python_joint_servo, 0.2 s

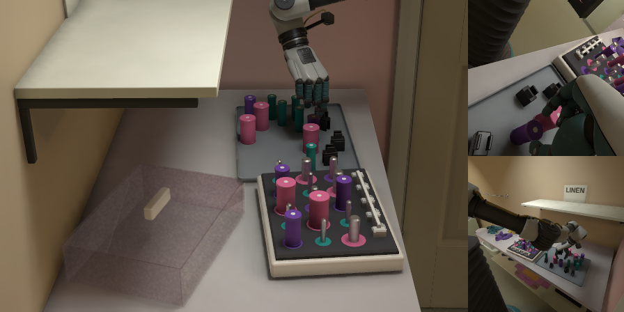R joints 6 58 57 94 -93 -115, 269 -565 87, 0 0 -100, 11 99 0, 21, tips 15 22 124, 16 72 125, 6 44 74, -10 41 66, -21 39 59. Torso joints 435. Base. Camera 1256 706 826, -46 -75 -47, -85 53 -3
arm.servo_j([0.103, 1.013, 0.987, 1.633, -1.628, -2.002])
arm.gripper.move(0.021)
arm.move_thumb(0.015, 0.022, 0.124)
arm.move_index(0.016, 0.072, 0.125)
arm.move_middle(0.006, 0.044, 0.074)
arm.move_ring(-0.010, 0.041, 0.066)
arm.move_little(-0.021, 0.039, 0.059)
torso.move(0.435)
base.move(0.000, 0.000, 0.000)

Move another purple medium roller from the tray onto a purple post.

arm.servo_j([0.109, 1.004, 0.982, 1.620, -1.628, -2.004])
arm.move_index(0.015, 0.072, 0.125)
arm.move_middle(0.006, 0.043, 0.074)
